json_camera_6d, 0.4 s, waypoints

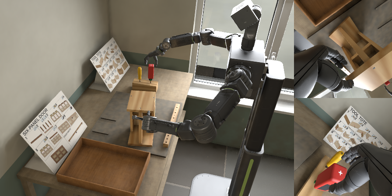R 30 -250 2191, -8 83 55, -96 -21 19, 62, tips 12 2 104, 18 77 105, 4 77 105, -10 77 102, -23 78 91. L 9 98 1624, 8 -58 81, 2 -81 -58, 35, tips 13 -15 104, 20 -62 105, 5 -63 105, -8 -34 55, -18 -33 50. Base. Camera 2134, 2 -81 -58
{"right": {"position": [0.030, -0.250, 2.191], "rotation": [-0.271, 0.509, -0.817, -0.959, -0.212, 0.186], "gripper": 0.062, "thumb": [0.012, 0.002, 0.104], "index": [0.018, 0.077, 0.105], "middle": [0.004, 0.077, 0.105], "ring": [-0.010, 0.077, 0.102], "little": [-0.023, 0.078, 0.091]}, "left": {"position": [0.009, 0.098, 1.624], "rotation": [-0.997, -0.061, 0.050, 0.020, -0.811, -0.584], "gripper": 0.035, "thumb": [0.013, -0.015, 0.104], "index": [0.020, -0.062, 0.105], "middle": [0.005, -0.063, 0.105], "ring": [-0.008, -0.034, 0.055], "little": [-0.018, -0.033, 0.050]}, "base": [0.000, 0.000, 0.000]}

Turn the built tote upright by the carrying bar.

{"right": {"position": [0.030, -0.263, 2.181], "rotation": [-0.270, 0.507, -0.819, -0.960, -0.210, 0.186], "gripper": 0.062, "thumb": [0.012, 0.002, 0.104], "index": [0.018, 0.077, 0.105], "middle": [0.003, 0.077, 0.105], "ring": [-0.010, 0.077, 0.102], "little": [-0.024, 0.078, 0.090]}, "left": {"position": [0.009, 0.098, 1.624], "rotation": [-0.997, -0.060, 0.050, 0.020, -0.811, -0.584], "gripper": 0.034, "thumb": [0.013, -0.015, 0.104], "index": [0.020, -0.062, 0.105], "middle": [0.005, -0.063, 0.106], "ring": [-0.009, -0.034, 0.055], "little": [-0.018, -0.033, 0.050]}, "base": [0.000, 0.000, 0.000]}
